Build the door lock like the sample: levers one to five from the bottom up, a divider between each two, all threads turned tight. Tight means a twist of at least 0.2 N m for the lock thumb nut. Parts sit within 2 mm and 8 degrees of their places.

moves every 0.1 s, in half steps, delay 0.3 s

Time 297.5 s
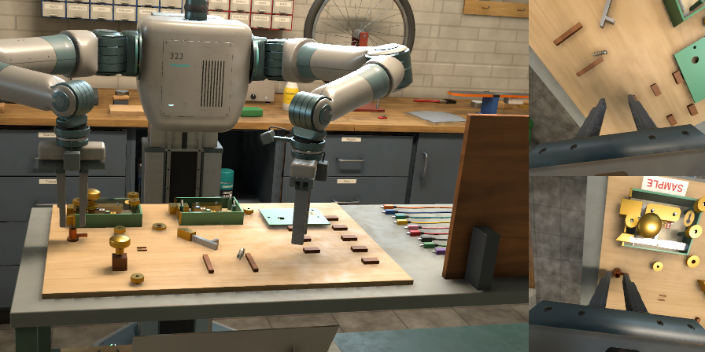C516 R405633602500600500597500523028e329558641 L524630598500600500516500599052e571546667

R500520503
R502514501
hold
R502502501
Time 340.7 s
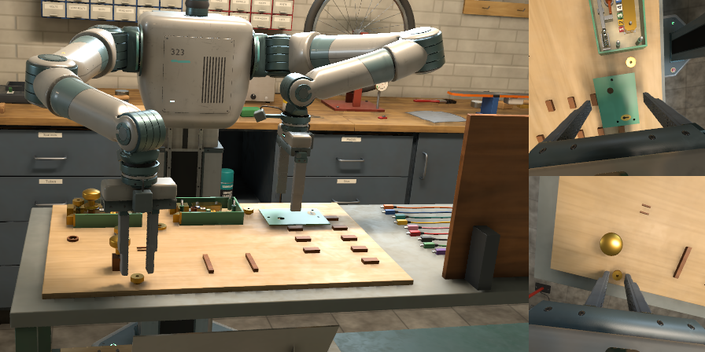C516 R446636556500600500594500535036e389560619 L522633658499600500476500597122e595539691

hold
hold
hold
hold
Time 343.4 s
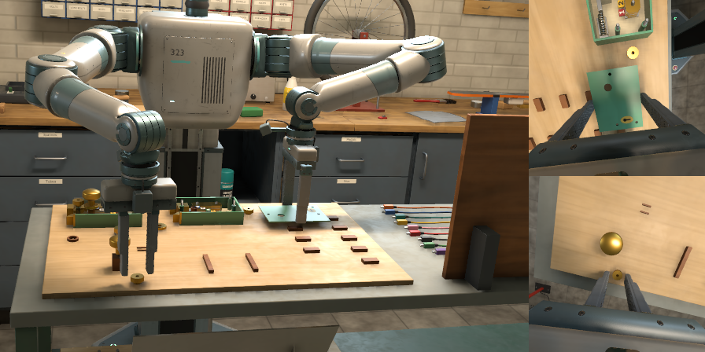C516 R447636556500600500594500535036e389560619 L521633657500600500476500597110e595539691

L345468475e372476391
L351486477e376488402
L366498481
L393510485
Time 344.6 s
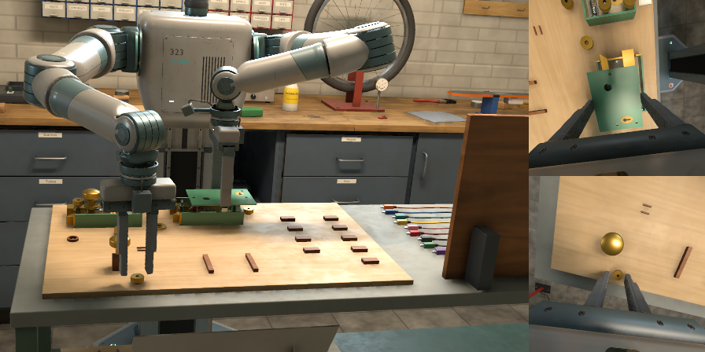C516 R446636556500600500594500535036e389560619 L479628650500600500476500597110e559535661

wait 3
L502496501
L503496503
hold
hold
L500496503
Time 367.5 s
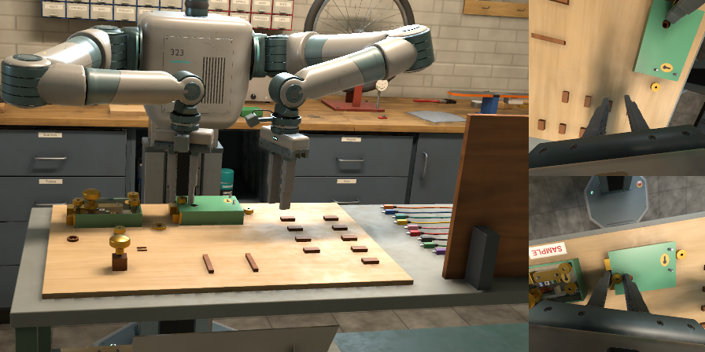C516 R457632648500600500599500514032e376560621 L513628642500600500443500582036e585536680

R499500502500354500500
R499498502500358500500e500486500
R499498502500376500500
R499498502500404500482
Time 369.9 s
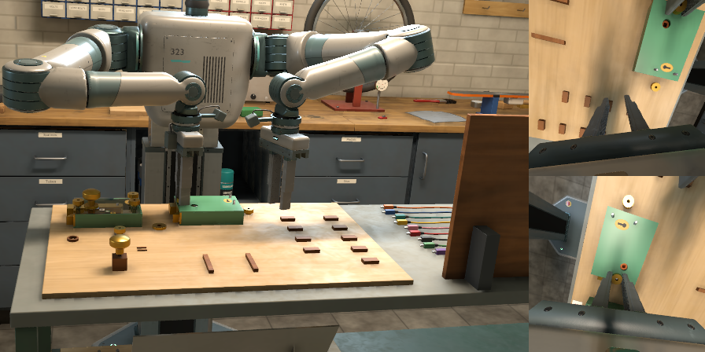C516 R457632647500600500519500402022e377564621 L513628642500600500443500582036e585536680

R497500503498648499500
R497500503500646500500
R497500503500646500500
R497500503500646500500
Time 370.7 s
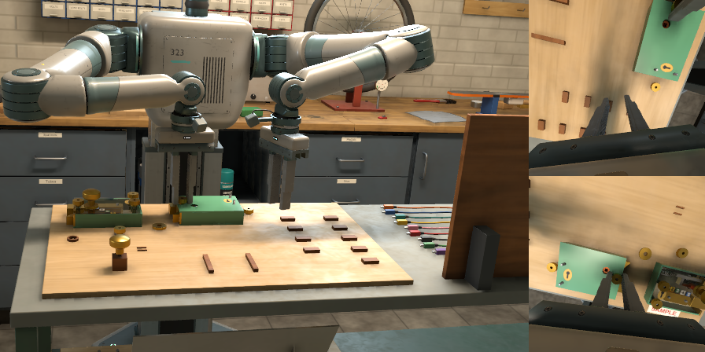C516 R457632647500600500401500486022e376569621 L513628642500600500443500582036e585536680

R499500504500624500500
R499500504500600500500
R500500503500562500500
hold
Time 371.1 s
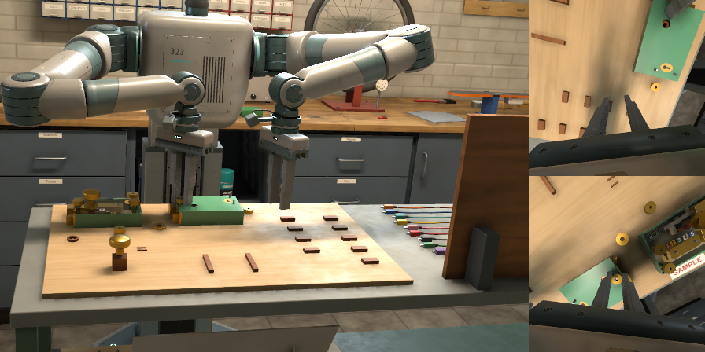C516 R457632647500600500420500560022e376571622 L513628642500600500443500582036e585536680

R500500503500512500500
hold
hold
hold
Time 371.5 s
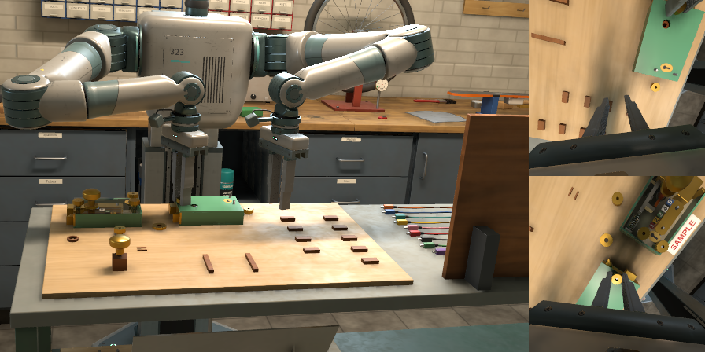C516 R457632647500600500439500579022e377572622 L513628642500600500443500582036e585536680

R500500503500478500510
R500500503500450500509
R500500503500412500500
R499498502500384500500e498486499
R499498502500366500500
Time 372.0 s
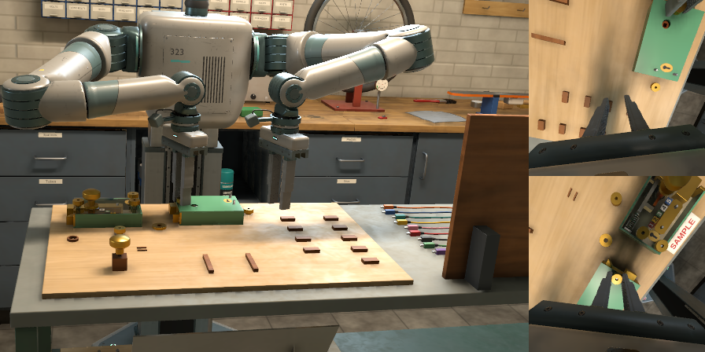C516 R457632647500600500436500577032e377572622 L513628642500600500443500582036e585536680

R499498502500358500500
R499498502500354500500
R499498502500354500500e501480498
R499498502500354500500
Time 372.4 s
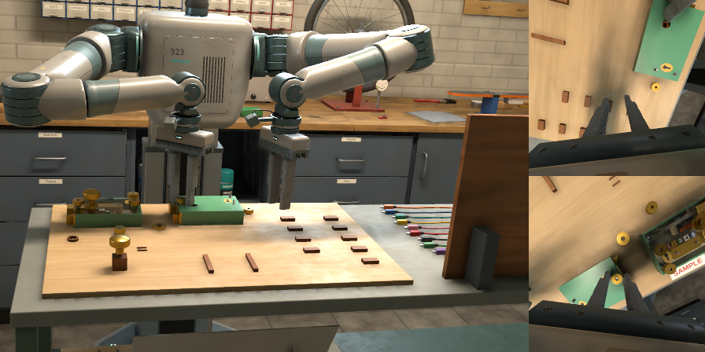C516 R457632647500600500403500525031e377570622 L513628642500600500443500582036e585536680

R499498502500354500500
R499498502500354500500
R500498503500354500500
R500498503500354500500e501484498
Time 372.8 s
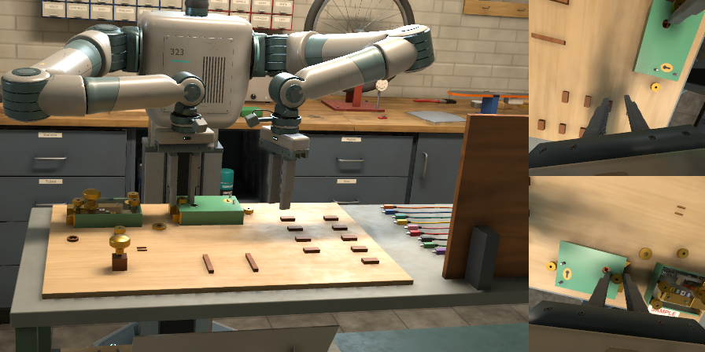C516 R457632647500600500415500448031e376567621 L513628642500600500443500582036e585536680

R500498503500352500500
R499498502500352500500
R499498502500352500500
R499498502500354500500
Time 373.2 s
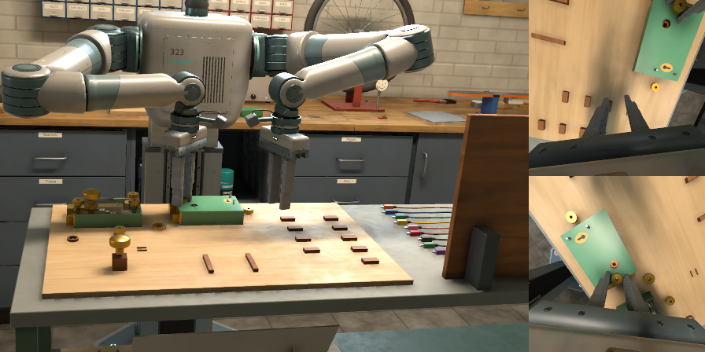C516 R457632647500600500479500402031e377565621 L513628642500600500443500582036e585536680

R499498502500354500500e503486500
R499498502500354500500
R499498502500354500500
R497498503500354500500
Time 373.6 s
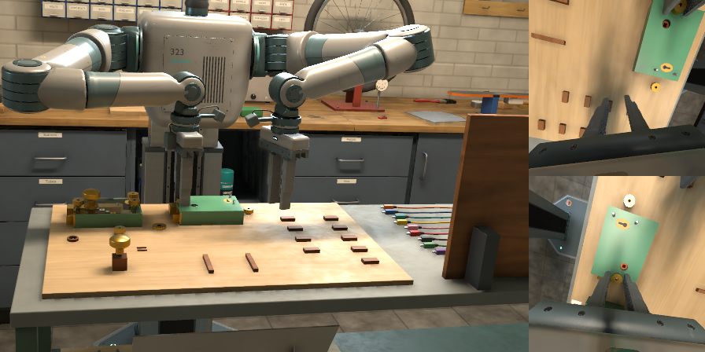C516 R457632647500600500565500424031e377563621 L513628642500600500443500582036e585536680

R499500504500354500500e503488500
R499500504500352500500
R499498502499352502500
R499498502499352502500
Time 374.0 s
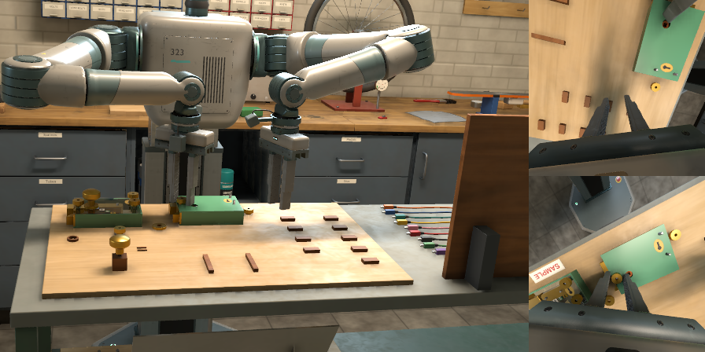C516 R457632647500600500599500484031e376561621 L513628642500600500443500582036e585536680

R499498502499354502500
R499498502500354500500e500486500
R499498502500358500500
R499498502500376500500
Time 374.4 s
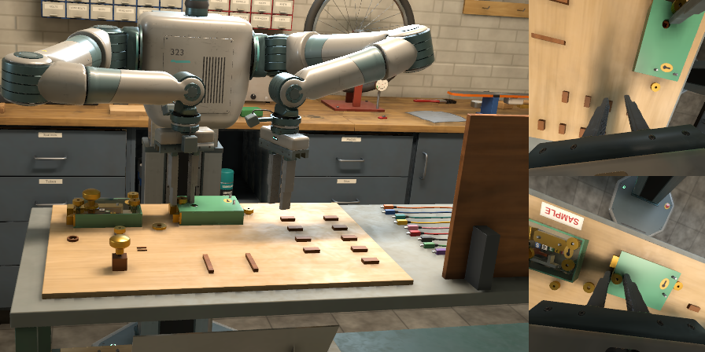C516 R457632647500600500573500569031e377559621 L513628642500600500443500582036e585536680

R499498502500404500482
R499498502500460500500
R499498502500516500500
R499498502500572500500
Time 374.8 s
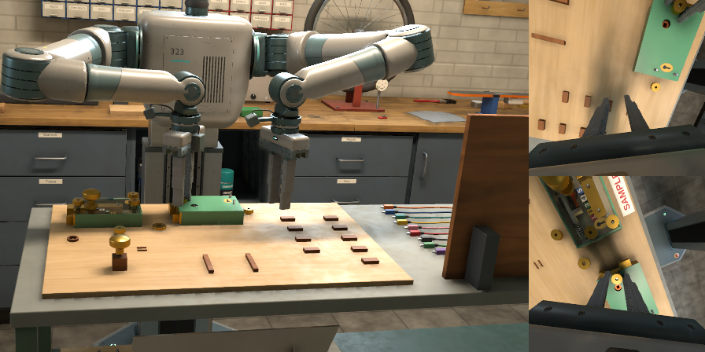C516 R457632647500600500517500599031e377557621 L513628642500600500443500582036e585535680

R499498502500612500500e500504500
R499498502500634500500
R499498502500642500500
R499498502500646500500
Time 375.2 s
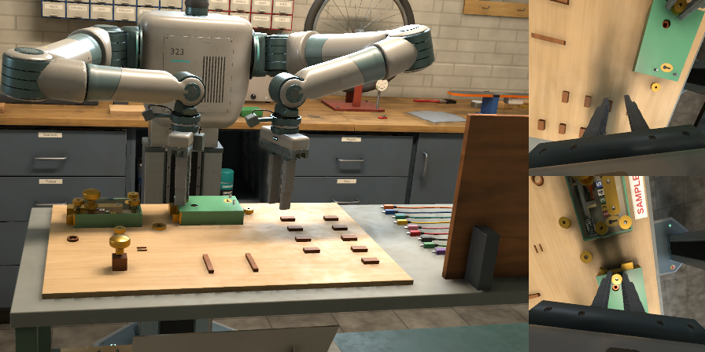C516 R457632647500600500525500597023e377558621 L513628642500600500443500582036e585536680

R499498502500646500500
R499498502500648500500
R499500502500646500500
R499500502500648500500e499514502
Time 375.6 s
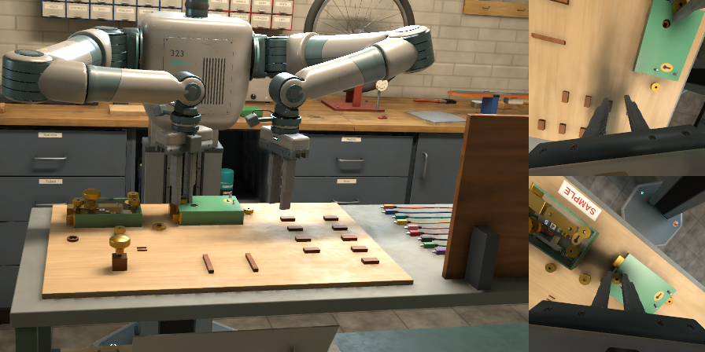C516 R457632648500600500586500551023e377560621 L513628642500600500443500582036e585536680

R499500502498646499500
R499500502498648499500
R499500502498646499500e499514502
R499500502500648500500
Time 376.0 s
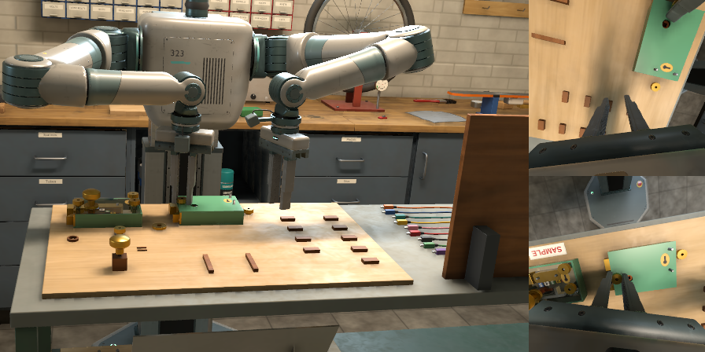C516 R457632648500600500596500473023e377562621 L513628642500600500443500582036e585536680

R499500502500646500500
R499500502498648499500e494512501
R499500502498646499500
R499500502498648499500
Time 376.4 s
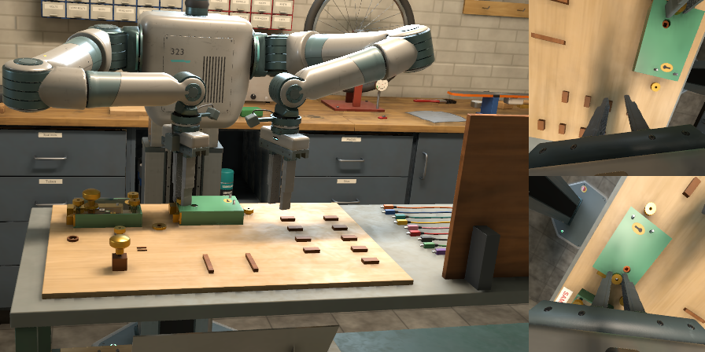C516 R457632647500600500547500412023e377564621 L513628642500600500443500582036e585536680

R499500502498646499500
R499500502500648500500e499516502
R499500502500646500500
R499500502500648500500
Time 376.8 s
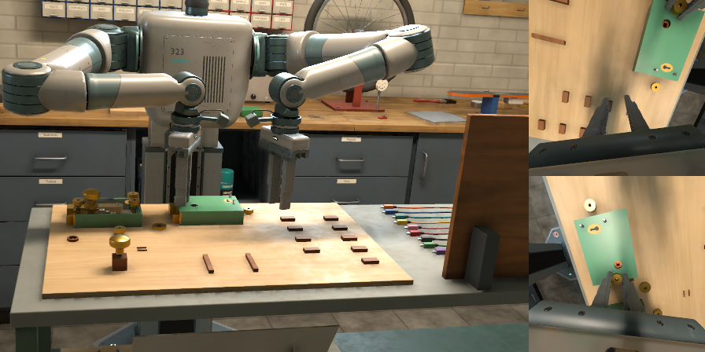C516 R457632647500600500468500405023e377566621 L513628642500600500443500582036e585535680

R497500503500646500500
R497500503500648500500
R497500503500646500500e500514503
R497500503500648500500
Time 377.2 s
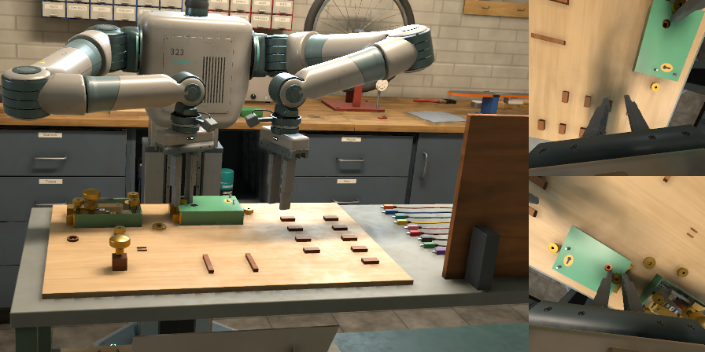C516 R457632647500600500409500458023e377569621 L513628642500600500443500582036e585536680

R499500502500644500500
R499500502500624500500
R499500502500598500500
R500500503500562500500
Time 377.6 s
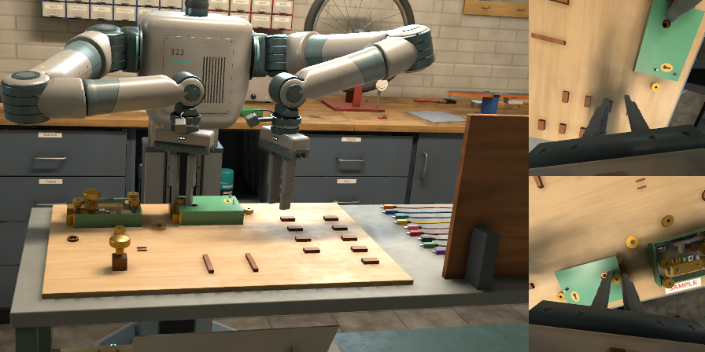C516 R457632647500600500407500536023e376571622 L513628642500600500443500582036e585536680

hold
hold
L499498502
hold
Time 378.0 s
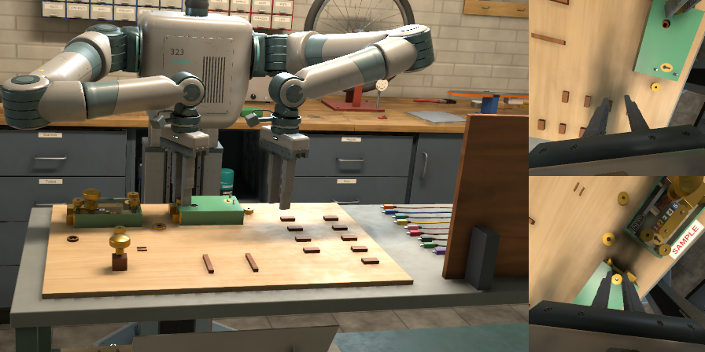C516 R457632647500600500437500578023e376573622 L513628642500600500443500582036e585536680

R499500502500500500500
R499500502500488500510
R499500502500466500509
R500500503500432500500
R500498503500398500500e500484497
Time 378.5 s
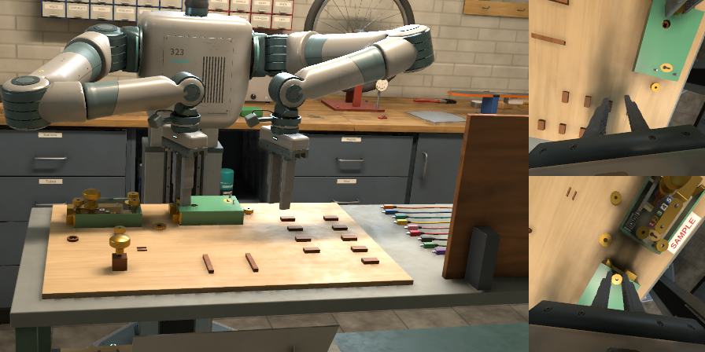C516 R457632647500600500439500579027e376573622 L513628642500600500443500582036e585536680

R500498503500374500500
R499498502500360500500
R499498502500356500500
R499498502500354500500e500480497
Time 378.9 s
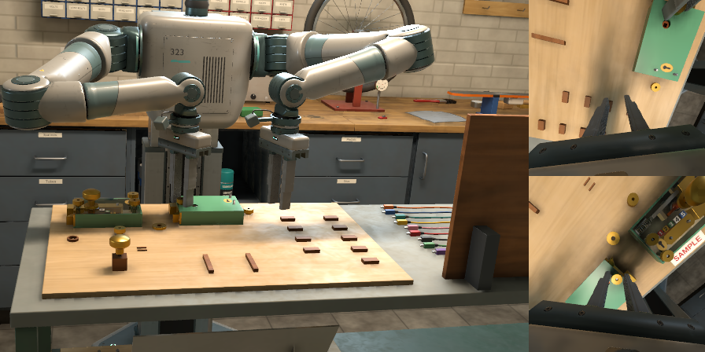C516 R457633647500600500414500552032e377571622 L513628642500600500443500582036e585535680

R499498502500352500500
R500498503500352500500
R500496503498352499500
R500498503500352500500
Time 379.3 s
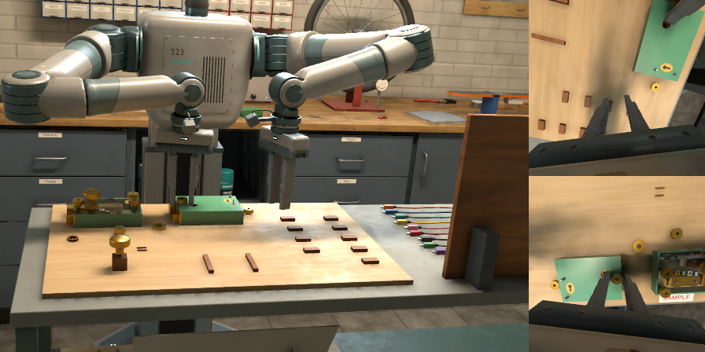C516 R457633647499600500403500476032e377568621 L513628642500600500443500582036e585536680

R499498502500352500500e498486499
R499498502500352500500
R499498502500352500500
R499498502500354500500
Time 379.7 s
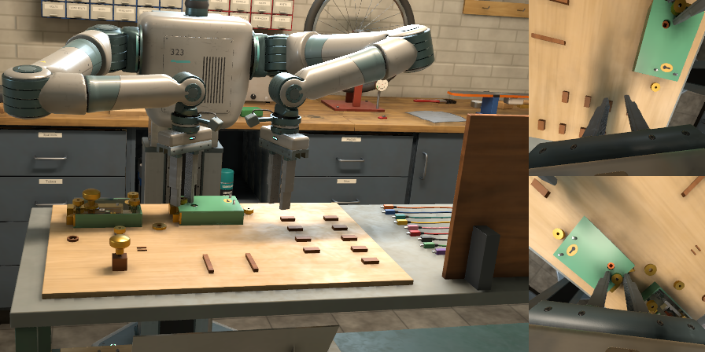C516 R457632647500600500452499413032e377566621 L513628642500600500443500582036e585536680

R499500502500354500500e496484499
R499500502500354500500
R499498502500352500500
R499498502500352500500
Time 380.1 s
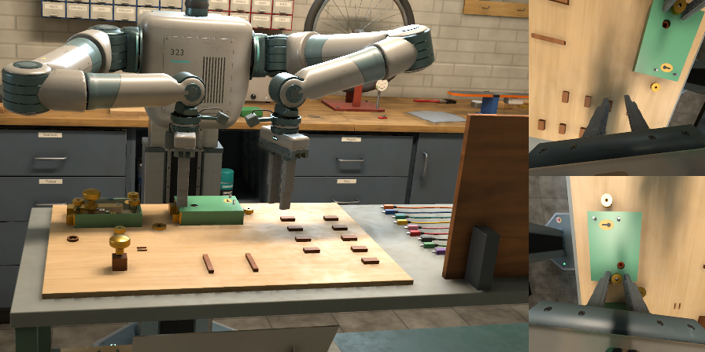C516 R457632647500600499540500408032e377564621 L513628642500600500443500582036e585536680

R499498502502352501500
R500498503502352501500
R500498503500352500500e501484498
R499498504500352500500
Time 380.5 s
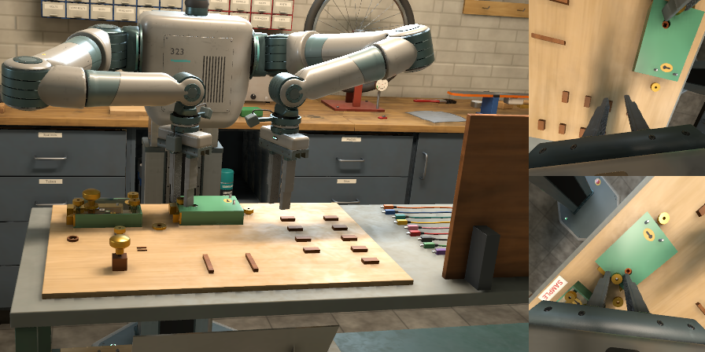C516 R457632647500600500590500457032e376562621 L513628642500600500443500582036e585535680

R497498503500366500500
R499498502499386502500
R499498502500432500482
R499498502500488500500
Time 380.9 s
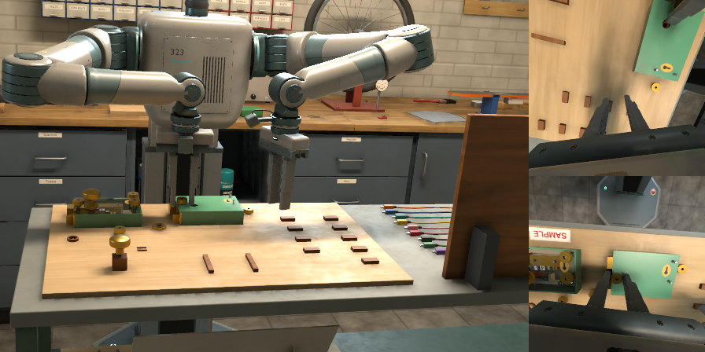C516 R457633647500600500593500536032e377559621 L513628642500600500443500582036e585536680

R499498502500546500500
R499498502500594500500
R499498502498624499500e499510502
R499498502498640499500
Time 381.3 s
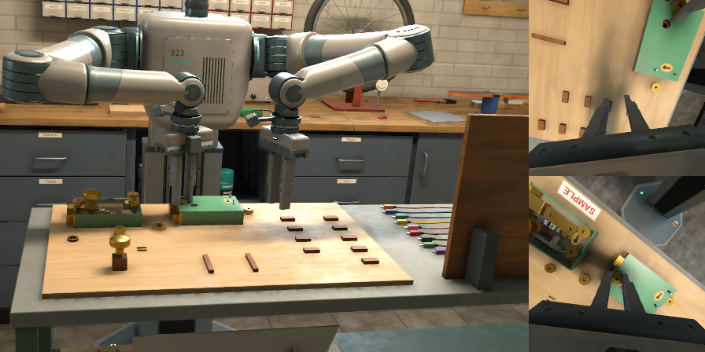C516 R457632647500600500576500565023e377559621 L513628642500600500443500582036e585536680

R499500502500644500500
R499500502500646500500e502512501
R499500502500646500500
R499500502500648500500
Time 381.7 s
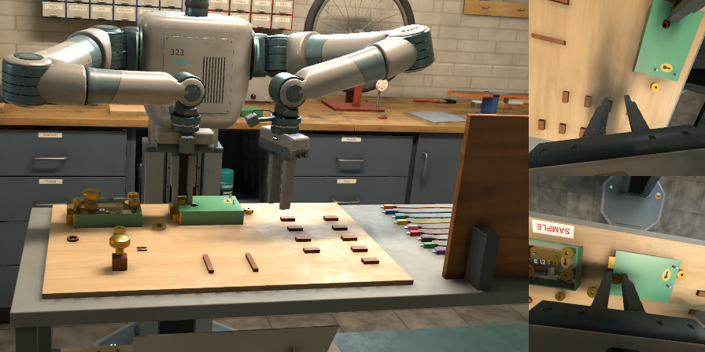C516 R457632647500600500600500505023e377561621 L513628642500600500443500582036e585535680

R499500502500648500500
R499500502500648500500e502512501
R499500502500646500500
R499500502500646500500
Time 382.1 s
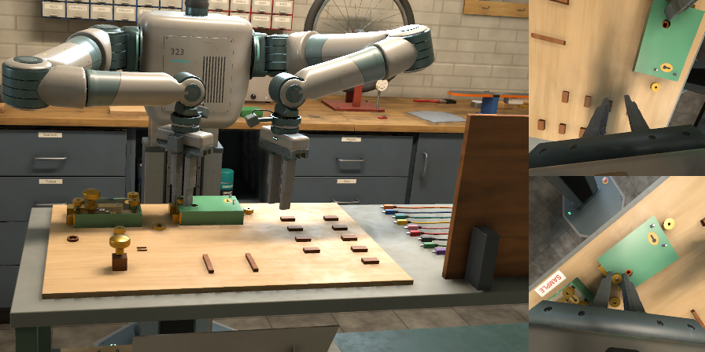C516 R457632647500600500573500431022e377563621 L513628642500600500443500582036e585536680

R499500502500646500500
R499500502500648500500
R499500502500648500500
R499500502500648500500e500516503
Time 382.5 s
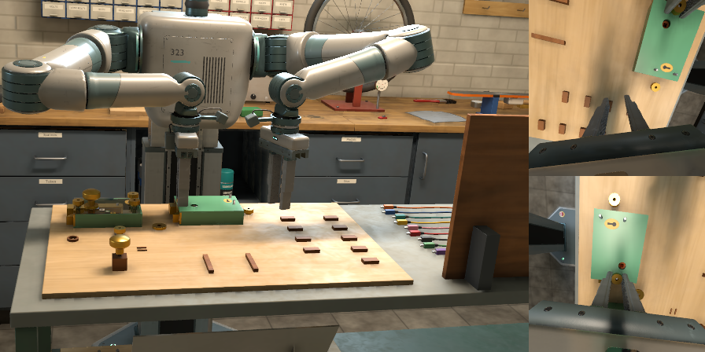C516 R457632647500600500500500400022e377565621 L513628642500600500443500582036e585536680

R499500502500634500500
R499500502500612500500
R499500502498582499500
hold
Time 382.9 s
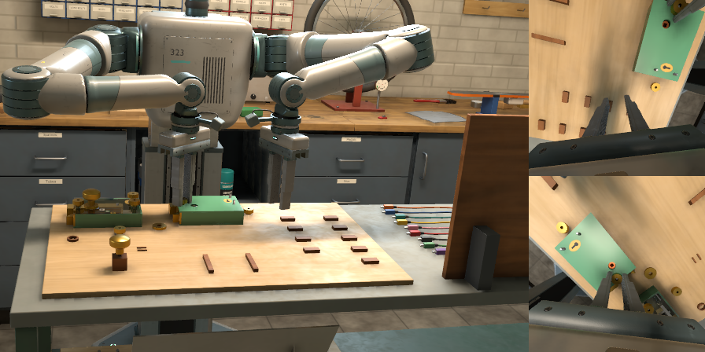C516 R457633647500600500422500438023e376568621 L513628642500600500443500582036e585535680

hold
R499500502500510500500
hold
hold
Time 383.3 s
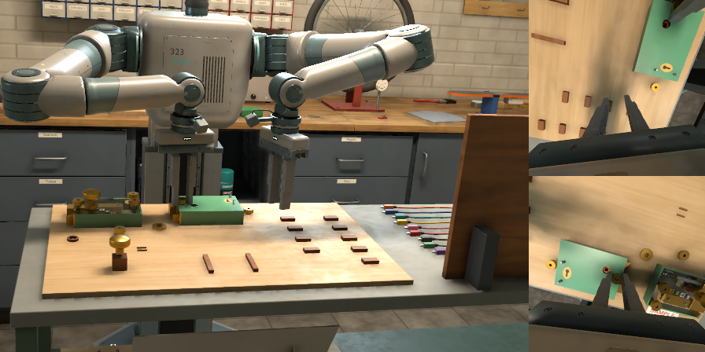C516 R457633647500600500406500467023e376569621 L513628642500600500443500582036e585536680

R499498502500502500510
hold
hold
R500498503
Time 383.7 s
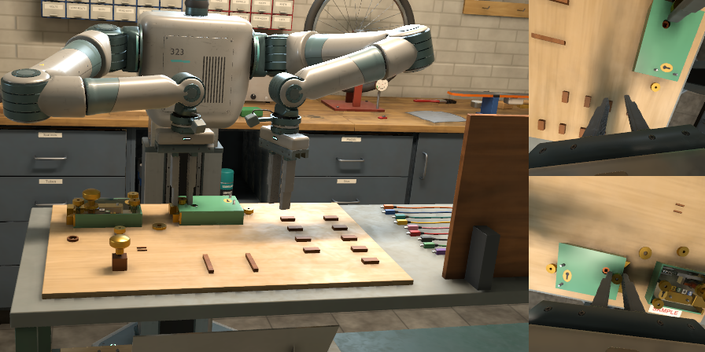C516 R457633647500600500405500469024e376569622 L513628642500600500443500582036e585536680

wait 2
R499496502
R499484502
R497472500500496500500 L497498503
R489462491500476500500 L492490509
R480462481500450500500 L482484522
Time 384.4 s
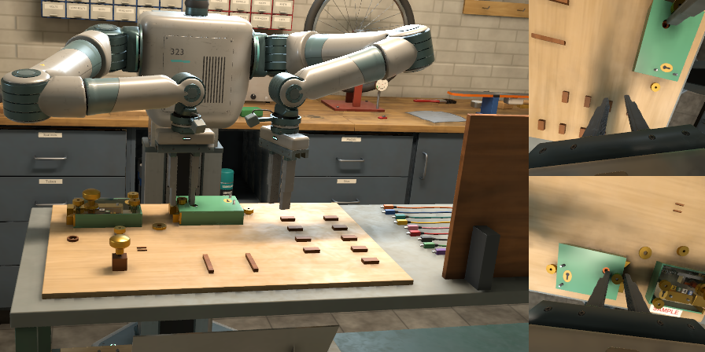C516 R457632647500600500405500469033e376569621 L513628642500600500443500582036e585535680

R467470471500424500500 L462480547
R461478463500408500504e451478509 L442484571
R458488460500400500500e447480511 L427494590
R458492460500396500500 L423504595
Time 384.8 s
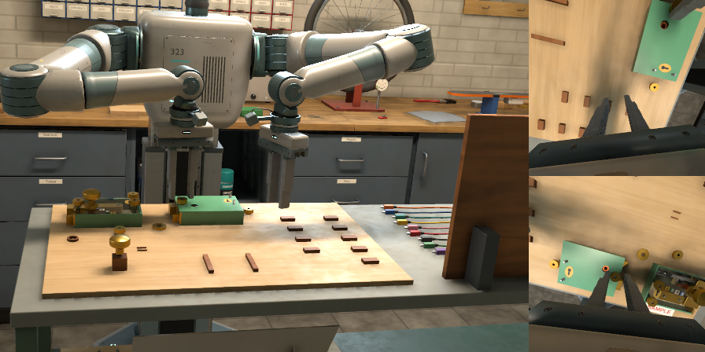C516 R455627645500600500411500455033e373565622 L512627644500600500442500582036e584534680

R461496463500394500500 L433518582e461504463
R462496464499394502500 L450530565e465514467
R464498465499394502500 L470534540
R465498467499394502500 L485530521
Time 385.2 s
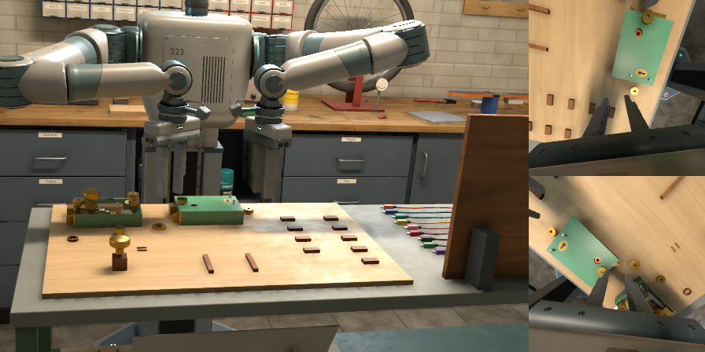C516 R449625639500600500447500415037e365562623 L501626657500600499443501582036e578533675

R465498467500394500500 L495518509
R467498465500394500500
R465498467500394500500e463494514
R465498467500394500500e466492513
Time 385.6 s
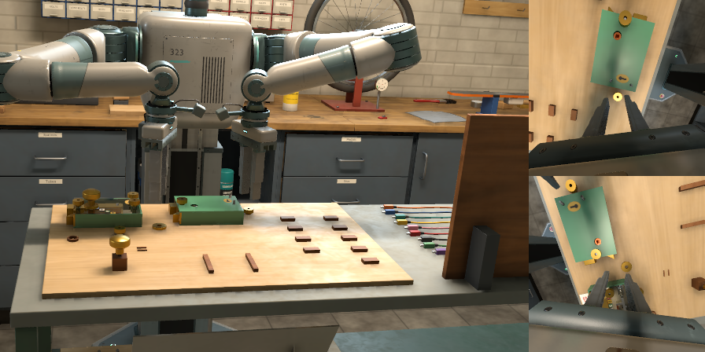C516 R443625633500600500503500400037e358561625 L496631663500600500443500582036e575536672

R464500465500394500500e465494515
R464502465500394500500e465496515
R462506464500394500500
R463508463499396502500
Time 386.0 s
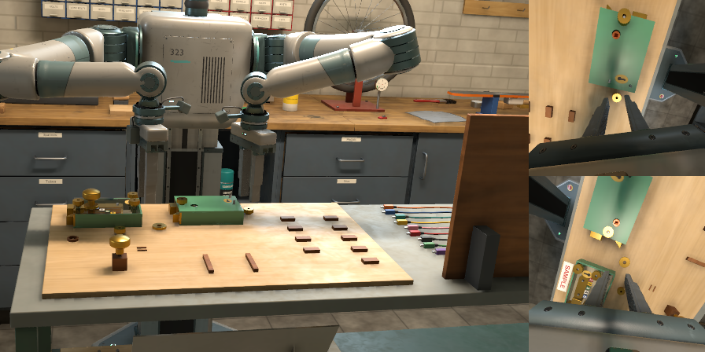C516 R437625627500600500558500418037e352560628 L496632663500600500443500582036e575536671

R463510463499404502500
R467514468499412502500
R472520474500428500500
R480524481500442500500
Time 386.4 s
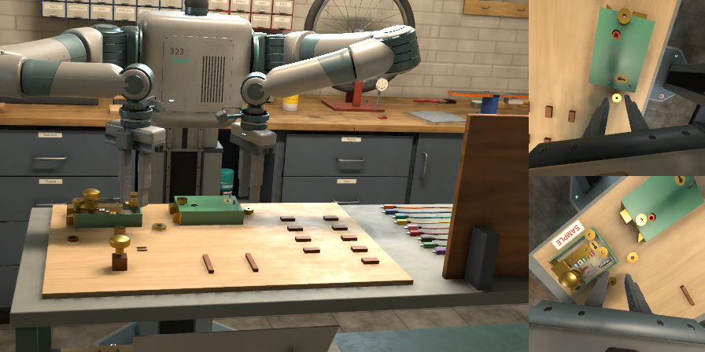C516 R431626620500600500595500469037e347560630 L496632663500600500443500582036e575536671

R488524490500462500500
R494520495498478499500
R498512499498490499500
hold
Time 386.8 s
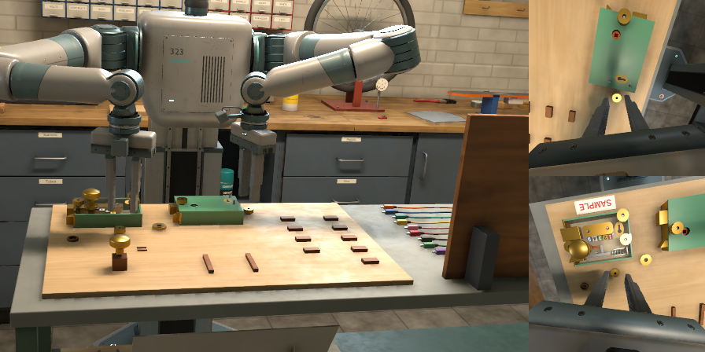C516 R427630617500600500600500502037e344562632 L496632663500600500443500582036e575536671

R500500503
hold
hold
hold
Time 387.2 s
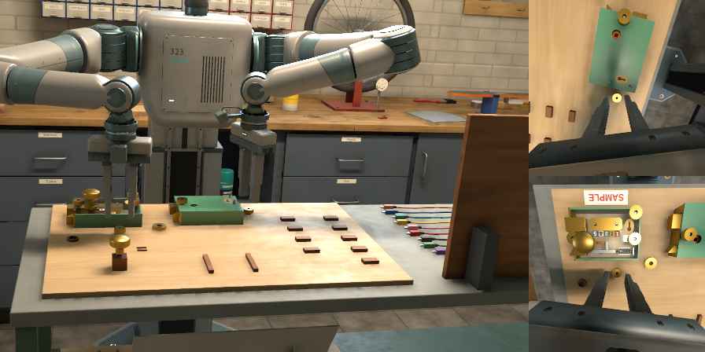C516 R427632616500600500600500509037e343563632 L496632663500600500443500582036e575536671

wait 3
L503512503
L503524503
L503538503
L502544504
L500542503499500502500
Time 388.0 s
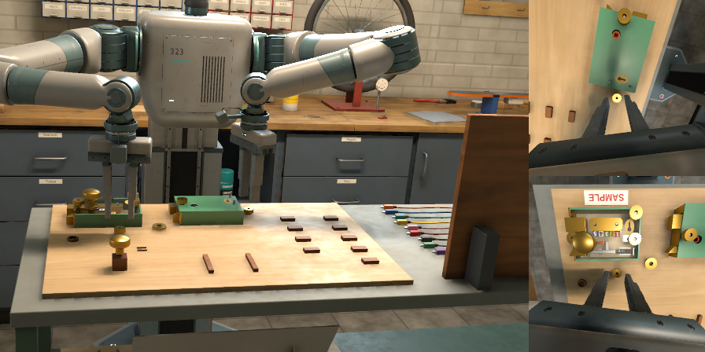C516 R426632616500600500600500509037e343563632 L496633663500600500443500582036e575537671

L500532503
hold
L502506501500500500477
hold
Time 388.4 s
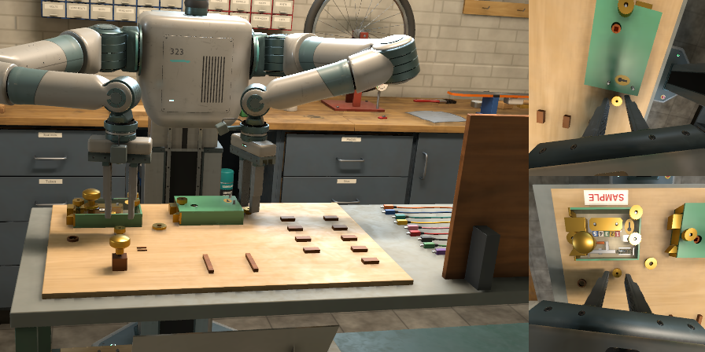C516 R427632616500600500600500509037e343563632 L496640663500600500443500582036e575543670

hold
hold
L500498503
L500486503500498500500
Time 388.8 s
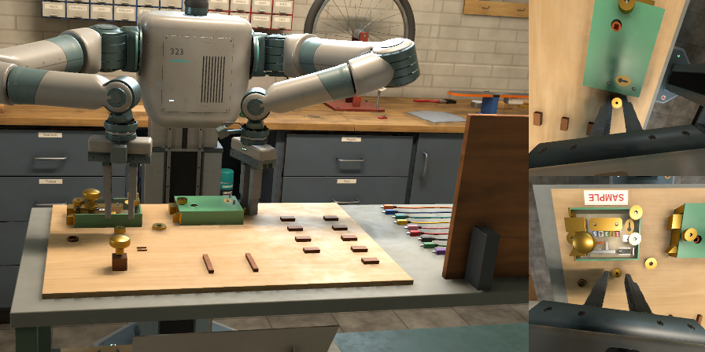C516 R427632616500600500600500509037e343563632 L496641663500600500443500582022e575544670

L500470503500494500500
L496442505500480500500e499456507
L491420508500464500500e500440510
L476414517500452500500e483436502
R500498503 L461424525500446500500
